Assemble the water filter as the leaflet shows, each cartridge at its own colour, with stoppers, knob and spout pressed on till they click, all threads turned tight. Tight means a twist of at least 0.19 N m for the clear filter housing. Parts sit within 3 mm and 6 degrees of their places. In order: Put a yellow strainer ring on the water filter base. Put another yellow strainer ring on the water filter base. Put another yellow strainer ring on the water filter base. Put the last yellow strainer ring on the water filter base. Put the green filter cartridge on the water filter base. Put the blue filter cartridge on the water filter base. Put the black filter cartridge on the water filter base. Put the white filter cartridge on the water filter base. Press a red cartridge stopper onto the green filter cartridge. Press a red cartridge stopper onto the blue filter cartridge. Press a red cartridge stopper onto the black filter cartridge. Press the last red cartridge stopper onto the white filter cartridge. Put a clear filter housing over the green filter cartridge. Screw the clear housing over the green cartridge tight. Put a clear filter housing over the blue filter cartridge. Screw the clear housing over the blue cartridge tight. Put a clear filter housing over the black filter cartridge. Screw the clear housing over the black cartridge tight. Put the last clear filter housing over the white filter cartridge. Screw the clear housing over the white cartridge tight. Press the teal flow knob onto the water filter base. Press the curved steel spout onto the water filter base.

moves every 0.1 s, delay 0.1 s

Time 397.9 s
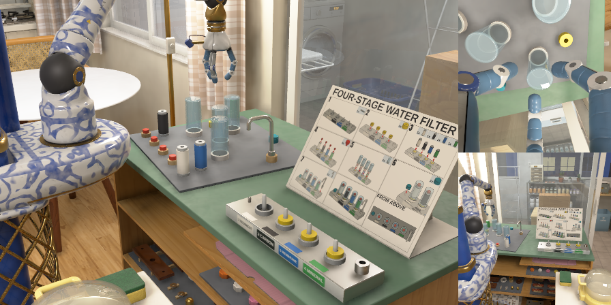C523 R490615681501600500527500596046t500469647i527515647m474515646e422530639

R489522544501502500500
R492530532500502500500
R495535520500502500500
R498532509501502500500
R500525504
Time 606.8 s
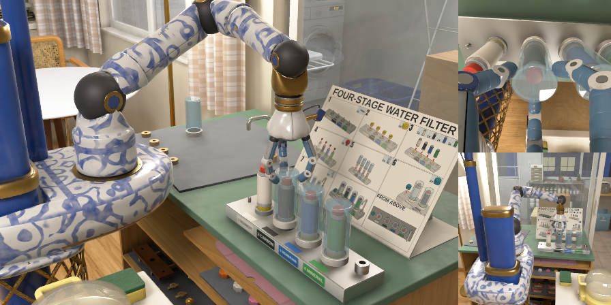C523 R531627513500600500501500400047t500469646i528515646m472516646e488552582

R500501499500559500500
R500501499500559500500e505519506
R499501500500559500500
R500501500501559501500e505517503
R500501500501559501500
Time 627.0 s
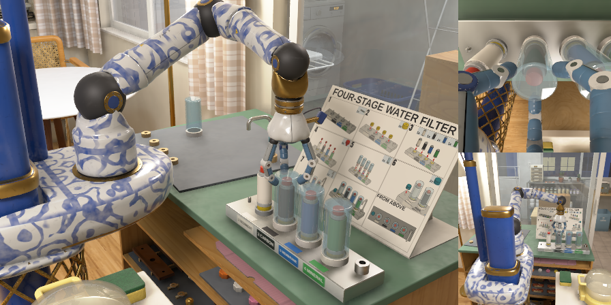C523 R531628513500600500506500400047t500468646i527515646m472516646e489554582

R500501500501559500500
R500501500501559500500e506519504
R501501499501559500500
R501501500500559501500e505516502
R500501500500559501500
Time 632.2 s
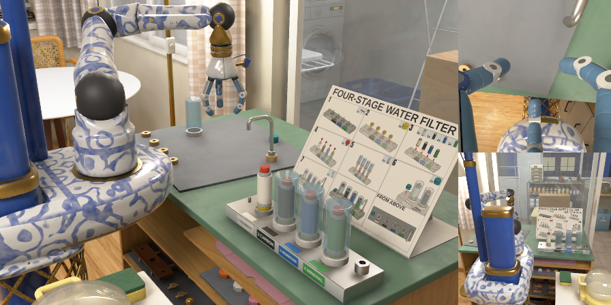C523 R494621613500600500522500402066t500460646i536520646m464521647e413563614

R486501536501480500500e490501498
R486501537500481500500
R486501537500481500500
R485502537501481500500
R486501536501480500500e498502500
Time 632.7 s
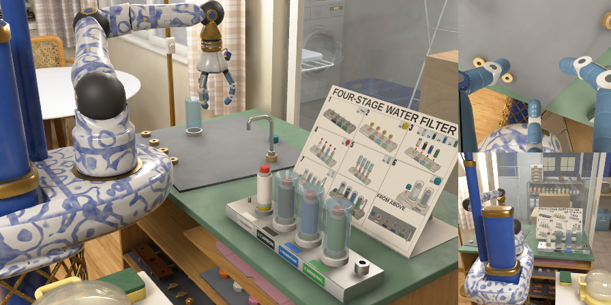C523 R487621633500600499555499416066t500460646i536520646m464521647e408564613

R486501536501480500500e500503501
R486501536501481500500e502504502
R486501536501481500500
R487501536501481500500
R487501537501481501500
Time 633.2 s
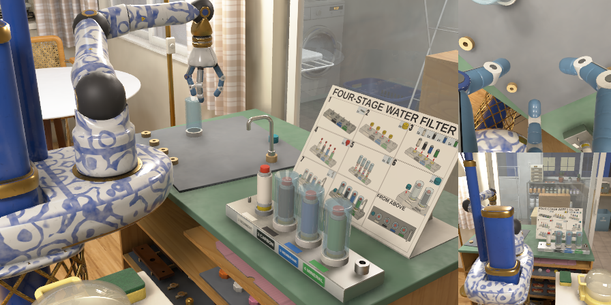C523 R479622653501600499581499441066t500460646i536520646m464521647e408565614

R486501537501480501500e511504504
R487501536501480500500e511506504
R487501535501481500500e513506504
R489501531501484500500
R491501524501487500500
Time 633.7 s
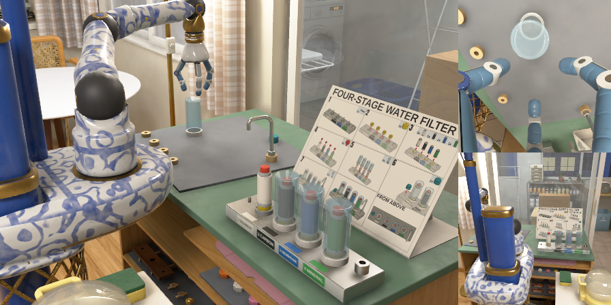C523 R472623672500600499596499474066t500460646i536520646m464521647e415567616

R495500514
R499500505501498501500
hold
R501500499501500500500
hold
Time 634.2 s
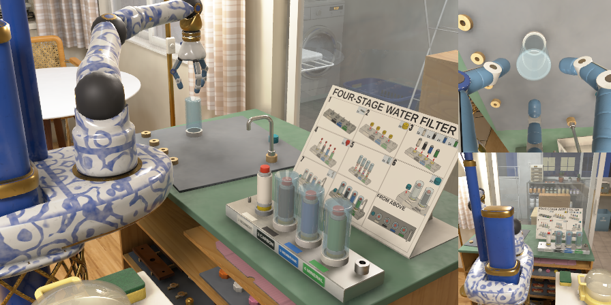C523 R470623679500600500599500486066t500460646i536520646m464521647e419568616

hold
R500514500
R500527499
R500530500e495516503
R500523499
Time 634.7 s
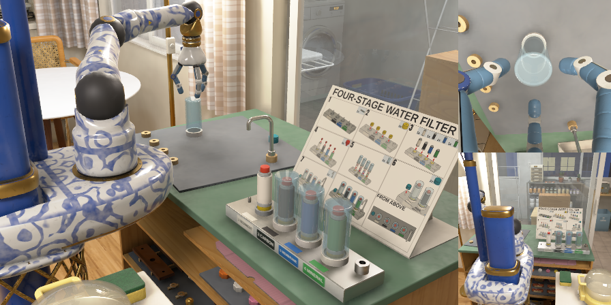C523 R470627679500600500599500485066t500460646i536520646m464521647e417570617

R500513500
R500505500
hold
hold
R499500499t500502500i498500500m503499500
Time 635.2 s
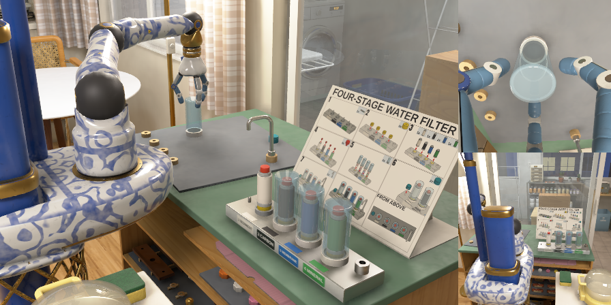C523 R470636679500600500599500486066t500460646i536520646m464521647e417574617

Rt500505500i496498500m505497500
hold
Rt500505500i496498500m505497500
Rt500505500i496498500m505497500
Rm505497500
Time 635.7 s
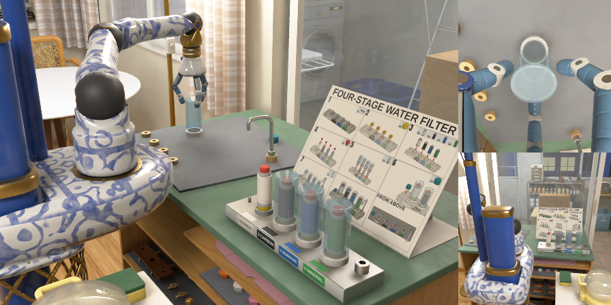C523 R470636679500600500599500485056t500465646i532518646m469518647e416574617

Rt500499500i496498500m505497500
Rt500499500m500500499
Rt500505499i496498499m505497498
R500498499500499500500t500512497i489494496m513493495
R501488495500497500500t500517495i482490493m520489492
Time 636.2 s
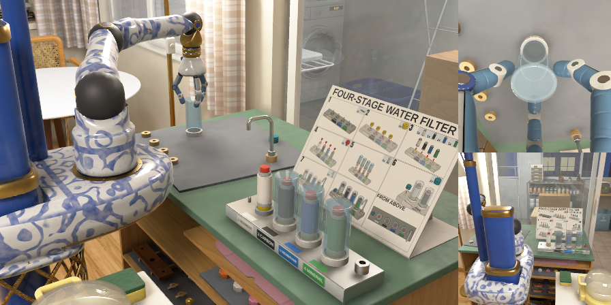C523 R470636679500600500599500486051t500466647i529516646m471516647e416574617

R504478488500495500500i481489492m521488491
R509476475500491500500t500515495
R513478463500488500500e486484493
R516482455499486500500e486484492
R517484451499485500500e488482491
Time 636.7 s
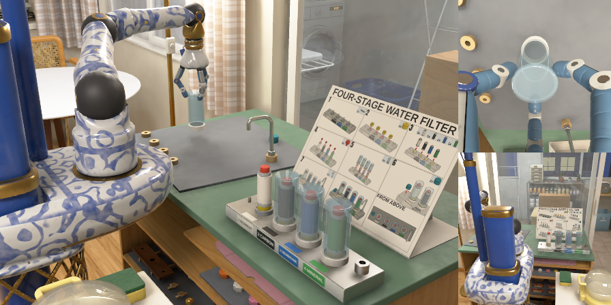C523 R473627669500600501600500498048t500468646i528516646m473516646e412567615

R518486449499485500500e490482491
R518487449499485499500e493483492
R518487450499485499500e497482492
R518487450499485500500e501481492
R518487449498485500500i480491493e504481492
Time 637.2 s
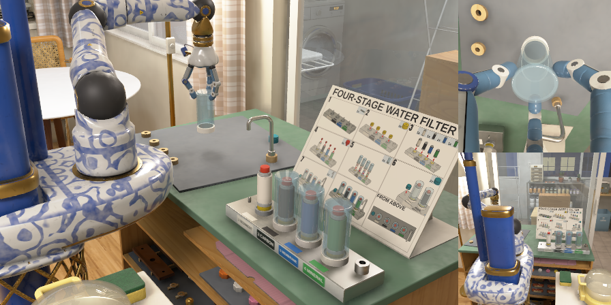C523 R482620643500600502597499526048t500468646i528516646m473516646e407557610

R519487449498485499500e506481492
R519487449499485499500e509480491
R518487449499485500500e512479491
R518487449499485500500e514479491
R519487449499485500500e516478490
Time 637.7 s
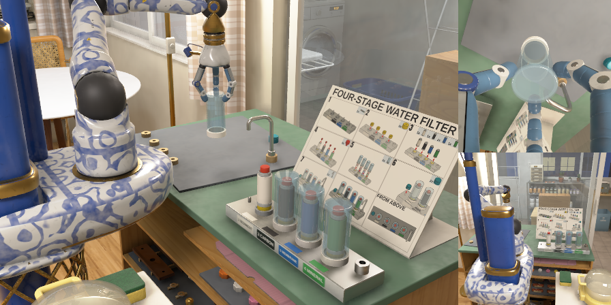C523 R491613616500600501586499551048t500468646i528516646m473516646e410546605

R519487449499485499500e518478488
R519487450499485499500e519478487
R518487450499485499500e521478485
R519487449498485500500e523478483
R519487449498485500500e524479481
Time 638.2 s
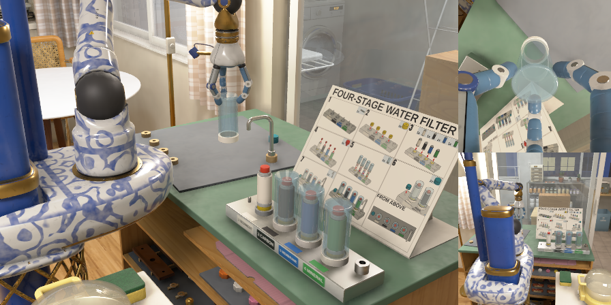C523 R500607589500600501569499573048t500468646i528516646m473516646e420533598

R519487449499485499500m520490492e525479480
R519486449499485499500e525479478
R519486449499485499500e526480475
R519487449499485500500e526482472
R519487449499485499500e525483470
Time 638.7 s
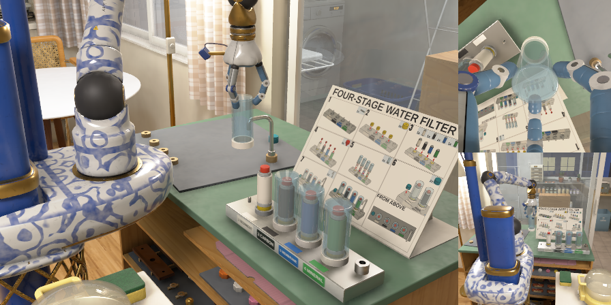C523 R509600562500600501546499589048t500469646i528516646m473516646e433522586

R519488449499485499500e525484469
R518490450499486499500e525487469
R518495454499487499500e523491471
R515501461499489499500e521495477
R509511476499493499500
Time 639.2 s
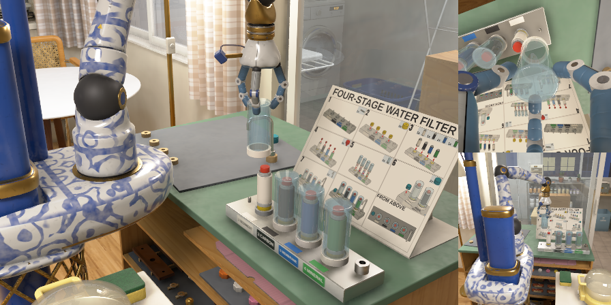C523 R518595536500600501521499598048t500469646i528516646m473516646e446514569

R504517490499496499500
R502512498
R501504499
hold
hold
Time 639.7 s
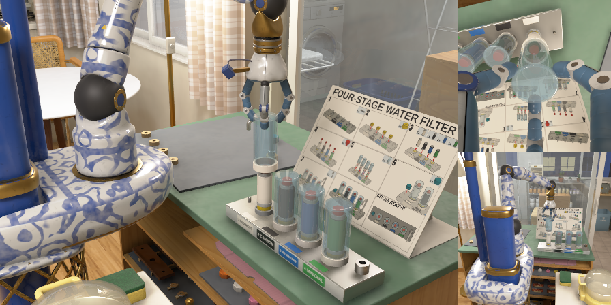C523 R520601530500600500513500599048t500469646i528516646m473516646e451514565

R500505500499500500500
R500513500498500501500
R501523501
R501532500e516508508
R500537500e518510508
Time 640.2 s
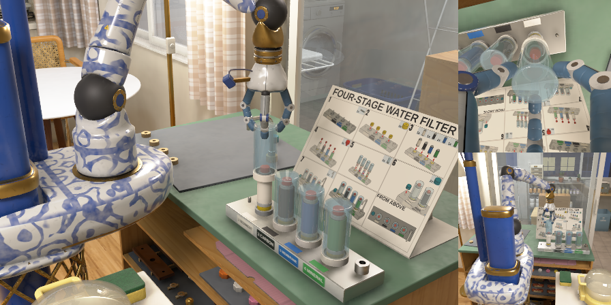C523 R520608530499600498513502599048t500469646i528516646m473516646e454515567

R499537500e518510506
R499530500
R500521499
R500510499
R500502500i480491492m521490492
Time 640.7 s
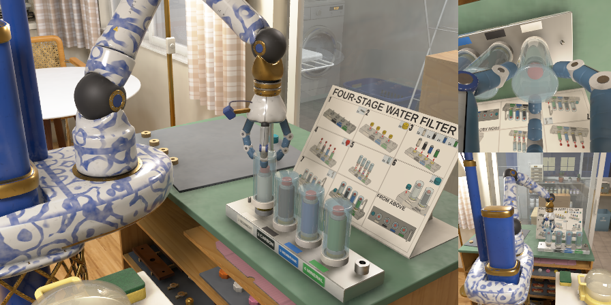C523 R520624530499600498513502599048t500469646i528516646m473516646e462520570

hold
hold
R500503500
R500505501
R500506501
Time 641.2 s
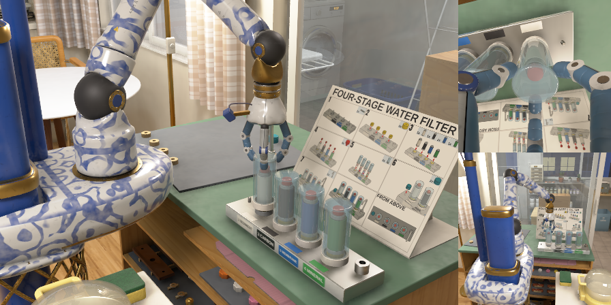C523 R520625530499600498513502599048t500469646i528517646m473517646e463520570

R500505500501500500500
R500504500
R499502501502504499500
R499502501501524499500e502506509
R500502501501546500500
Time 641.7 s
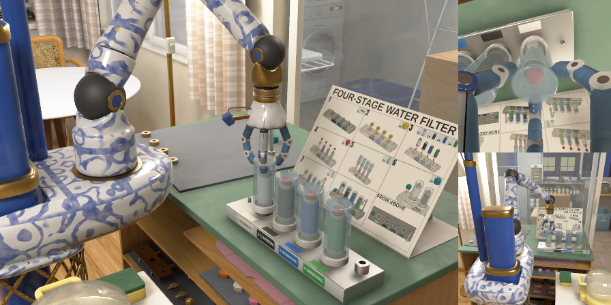C523 R520627530500600500520500598048t500469646i528516646m473516646e464521569

R500502501500557500500i480492493m520490492e507520526
R500502501500560500500
R500502501500560501500e508524526
R501502501501560501500
R501502501501559500500e508525522
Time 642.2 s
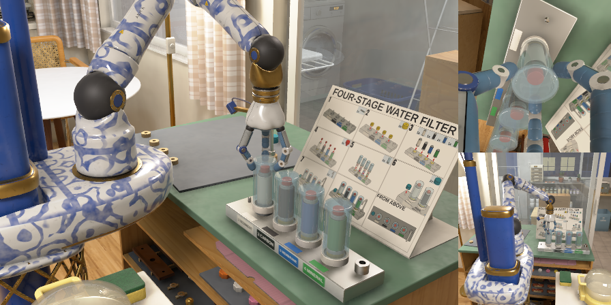C523 R520627530500600500594500533048t500469646i528517646m473517646e467530581

R501502501500559500500
R501502501500560501500e508526519
R501502501501560500500
R501502501500560500500e508525515
R501502501500560501500
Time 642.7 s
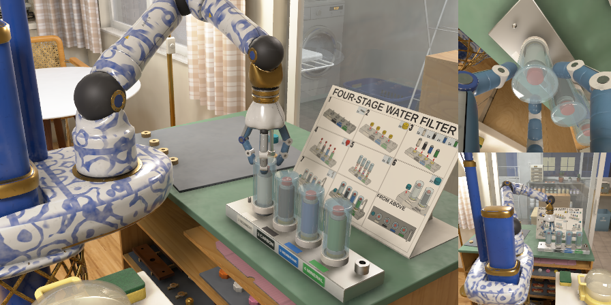C523 R520627530500600500581500441048t500469646i528517646m473516646e471542591

R502502501500559501500e509525511
R501502500501559500500e508525510
R501502500500560500500
R501502500500560500500e507523507
R501502500501559500500
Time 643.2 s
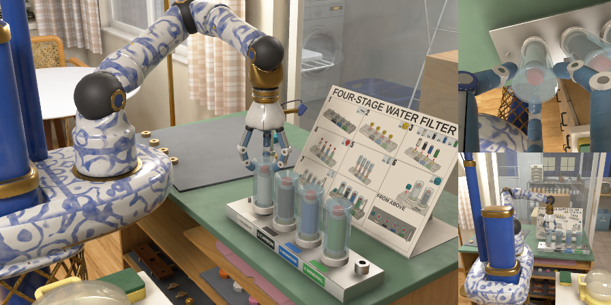C523 R520628530500600500474500403048t500469646i527517646m472517646e475554597

R501502500501559500500e507522505
R501501500501560501500
R501501500500560501500e507521503
R501502500500560501500
R500502500501556500500e505517502
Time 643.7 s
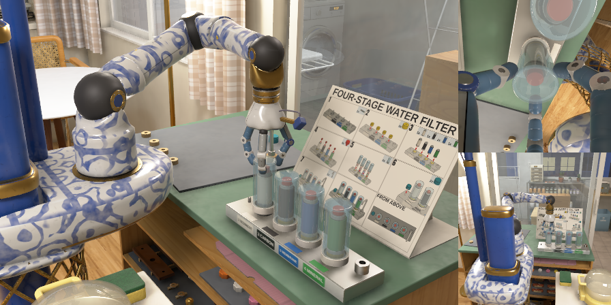C523 R520628530500600500403500477048t500470646i528517646m473517647e478565599

R500501500501536500500
Rm522490491
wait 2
R500500500t500507498i490496497m511495497
Rt500499500i499500500m500499500
R500499500i501500500m499500500
Rt500498500i501501500m499501500
R500500500t500498500i501501500m499501500
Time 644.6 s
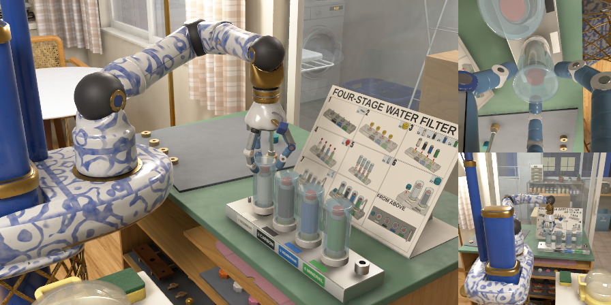C523 R520628530500600500402500519051t500468646i529518646m471518647e479569600

R500500500500496500500t500498500i502501500m498501500
R500500500500476500500t500497500i503502500m497502500e499495499
R500500500500454500500i502501500
R500499500500443499500t500497500i501500500m498501500e495483498
R500499500500441499500m499499499
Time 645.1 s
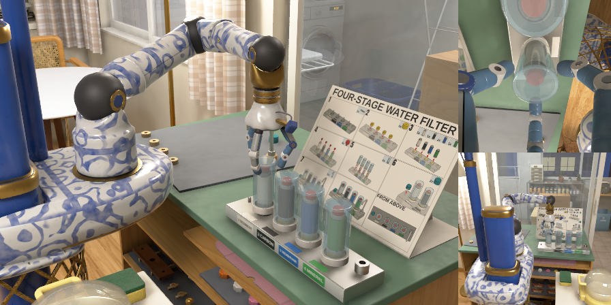C523 R520628530500600501400500496057t500465646i532520646m469520647e479566599

R500500500499441499500e494482497
R500499499499441499500i501500500
R499499500500441499500e494480494
R500499500500441500500
R500500500499440500500e494480492
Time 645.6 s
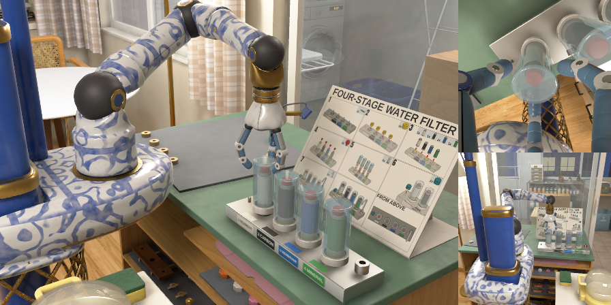C523 R520627530500600501467501406059t500462646i533519646m467519646e475556597

R500499500500440499500
R499499500500441499500e493478490
R500499500500441499500
R500500500499441500500e493478487
R500499500500441500500
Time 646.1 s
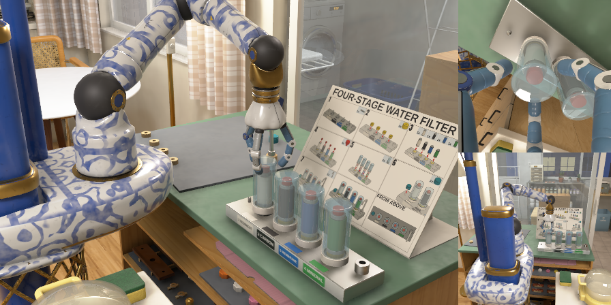C523 R520627530500600501569500428060t500462646i533519646m467519646e472544592

R500499500500441499500e493477484
R500499500500441499500
R500499500500441500500e493478481
R500499500500441500500
R500499500500441499500e492479478
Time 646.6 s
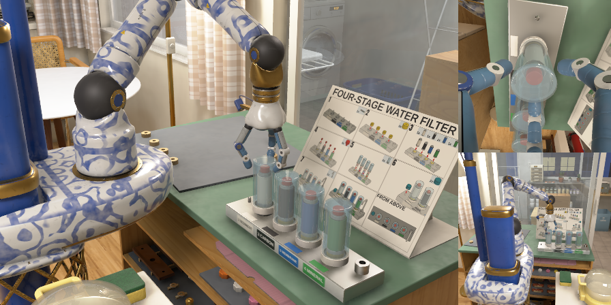C523 R520627530500600501598500517060t500462646i533519646m467519646e468531582

R499499500500441499500
R499500500500441499500e493482476
R500500500500444499500
R500499500499465500500
R500499500499487500500
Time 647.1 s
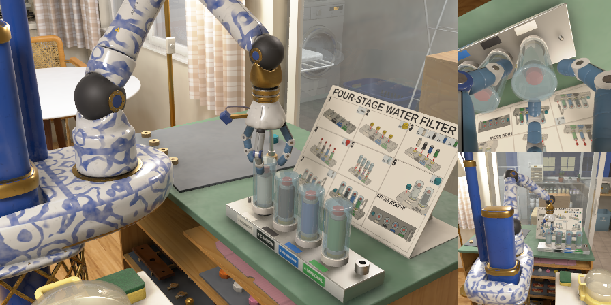C523 R520627530500600501521499598060t500462646i533519646m467519646e464521569

hold
R500500500
Rt500502500i498499500m502499500
Rt500505500i496497500m504498500
hold
Rt500505500i496498500m503498500
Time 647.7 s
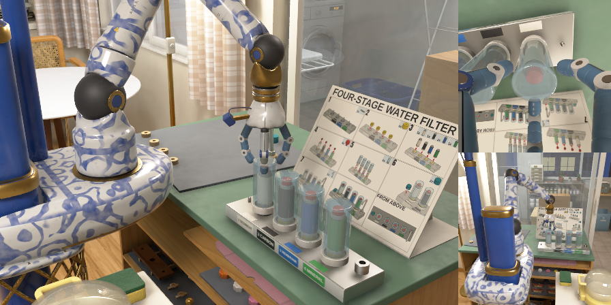C523 R520627530500600500510500600056t500464646i532519646m469518646e463520568

Rt500499500i496498500m503498500
Rt500499500i496498500m499500500
Rt500504499i496498499m504498499
Rt500511497i489494496m511493496
Rt500517495i482490492m519489493
Ri481489492m519489493
R500500500t500515495
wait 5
R500500500500504500500
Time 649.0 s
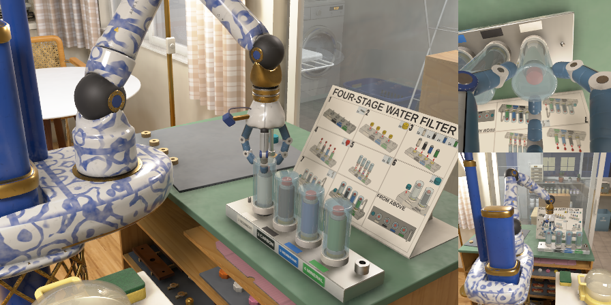C523 R520627530500600500510500600048t500468646i527516646m472516646e463520568

R500500500500524500500e503507511
R500500500500546501500
R500501500500557501500e507519525
R500501500500559500500e508521526
R500501500500559500500e508522526
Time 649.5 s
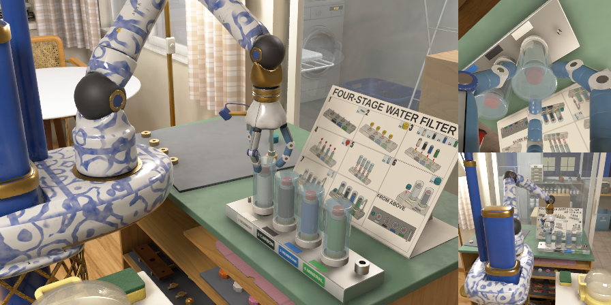C523 R520627530500600500561500579048t500468646i527516646m473517646e465525575

R500501500500559500500
R500501500500558501500e508524521
R500501500501558501500e509526520
R501501500501559500500
R500501500500559500500i481491493e508524516
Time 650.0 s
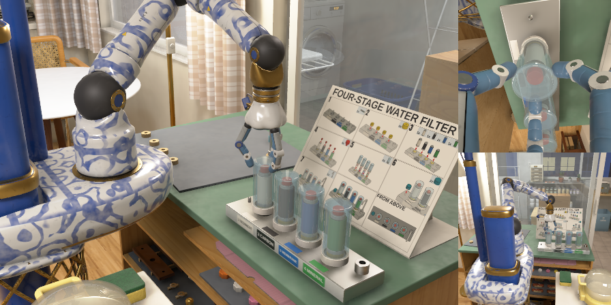C523 R520627530500600500599500484048t500468646i527515646m473517646e469537587

R500501500500559501500
R501501500500559501500e508524513
R500501500500559500500e507525512
R500501500500558500500
R500501500501558500500e508522507
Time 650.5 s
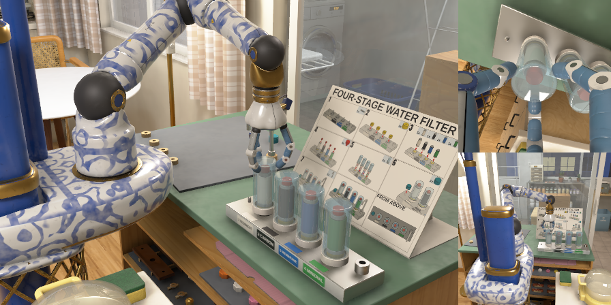C523 R520627530500600500531500405048t500468646i527516646m472516646e473550595

R500501500501559500500
R500501500500559501500e507522506
R501501500500559501500
R501501500500559500500e507522504
R500502500501559500500
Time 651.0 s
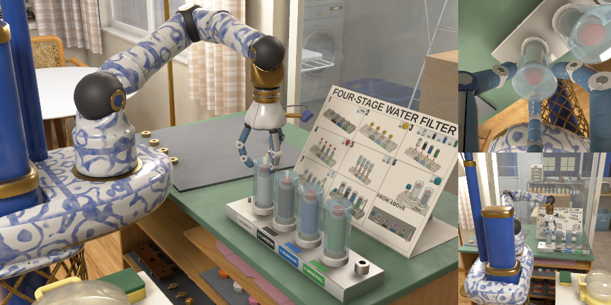C523 R520627530500600500431500428048t500469646i527516646m472517646e477561599

R500502500501559500500e506518502
R500501500501555500500
R501501500500535501500
hold
R501501500500502500500
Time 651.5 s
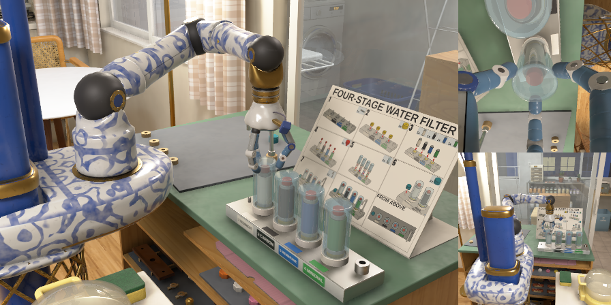C523 R520628530500600500401500514048t500469646i527516646m472517646e479569600

hold
Rt500511496i486493495m514490494
R500500500t500504499i495497499m505497499
R500500499t500499500i501500500m499500500
R500500499t500499500i501500500m499501500e501502500
Rt500498500i501501500m499501500e501503500
Rt500498500i502501500m499501500
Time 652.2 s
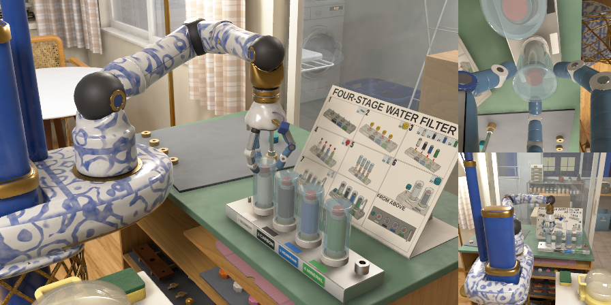C523 R520627530500600500401500516051t500467646i528517646m470518646e479569600

R500500500500496500500t500497500i503502500m498501500
R500500500500476500500m497501500
R500500500500454499500t500498500i502501500m498501500e496485498
R499499500500443499500t500498500m499500500e496484497
R499499500500441500500i501500500
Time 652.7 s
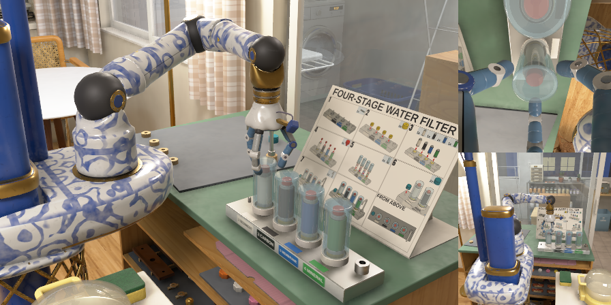C523 R520628530500600500402500482058t500464646i531519646m468520646e478566599

R500500500500441500500e495481496
R500499499500441499500i501500500
R500499500500441499500e493481496
R500499500500441499500
R500500500500441499500e493480493
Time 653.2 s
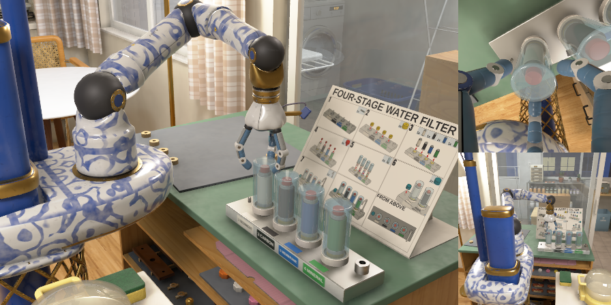C523 R520627530500600501471501404059t500462646i532519646m467519646e476556597

R500500500500442499500
R500500500499442499500e492478491
R500499500499441499500
R499499500500441500500e493477487
R500500500500441500500
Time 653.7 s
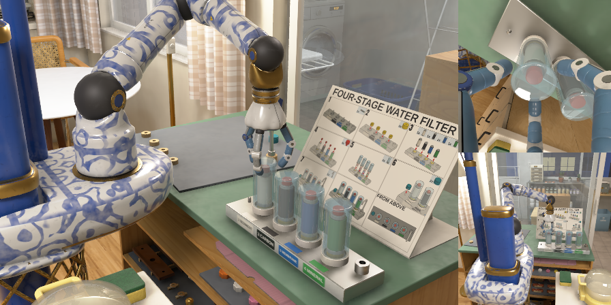C523 R520627530500600500571500429060t500462646i532519646m467519646e472544592

R500500500500441499500e493478484
R500499500500441499500
R500499500500442500500e493478481
R500499500500442500500
R500500500500441499500e493479478
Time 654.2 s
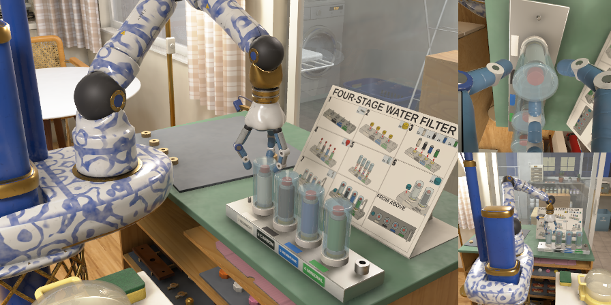C523 R520627530500600501596500529060t500462646i532519646m467519646e468531582

R499500500500441499500
R500499500499441499500e493482477
R500499500500445499500
R500499500500466500500
R500500500500488500500
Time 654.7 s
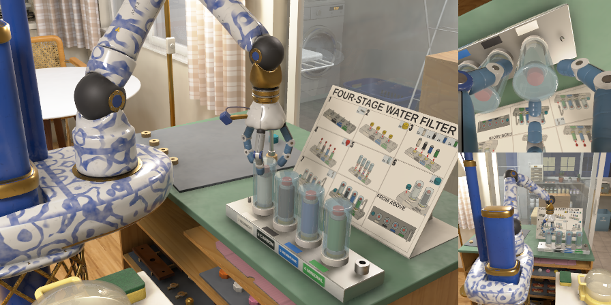C523 R520627530500600501520499598060t500462646i532519646m467519646e464521569

R500500501
R500500500500500500500
hold
Rt500502500i498498500m502498500
R500500501t500505500i496497500m504497500
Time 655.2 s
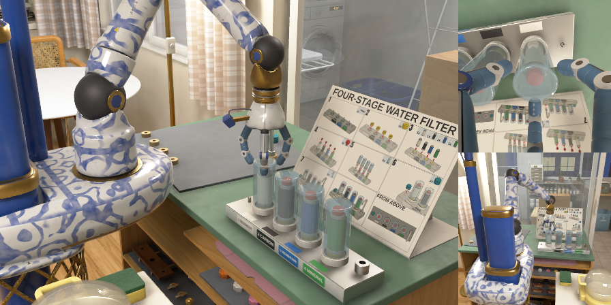C523 R520627529500600501509499600060t500462646i532519646m467519646e464520568

R500500501499500500500
R500500501t500505500i496498500m504498500
Rt500499500i496498500m504498500
Rt500501500i499500500m501500500
Rt500506498i493496498m507496498
Rt500513496i486492495m514492495
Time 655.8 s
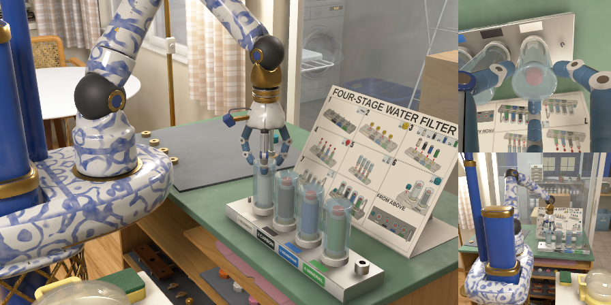C523 R520627530500600500509500600051t500466647i529516647m471517647e464520568

R500500500500504500500t500517495i481489492m520488492
R500500500500524500500t500516495e503508513
R500500500500546500500
R500500500500557500500m518488492e506519526
R500500500500559500500
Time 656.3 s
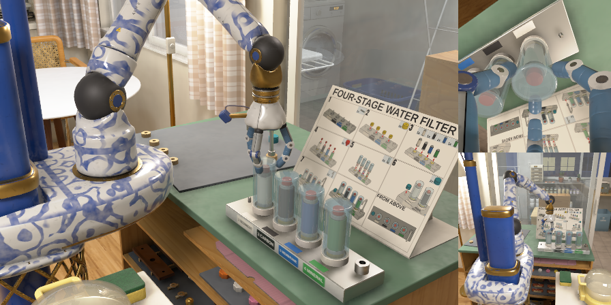C523 R520627530500600500551500586048t500468646i527515646m473517646e465523573

R500500500500559500500e507523525
R500501500500559500500
R500501500500559500500e508524521
R500500499500559500500
R501501500500558500500e509525518
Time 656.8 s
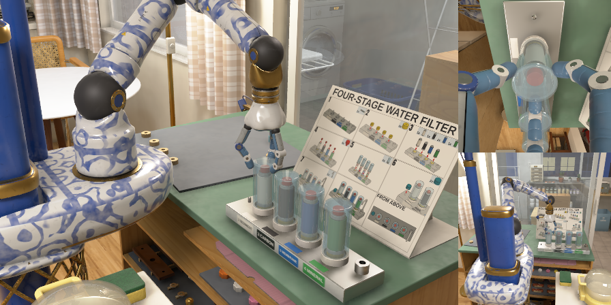C523 R520628530500600500600500494048t500468646i527515646m473517646e468535586

R500501500501558500500
R500500500501559500500e508525514
R500501499500559500500
R500501500500559500500i481491492m517487492e507525512
R500501500500559500500
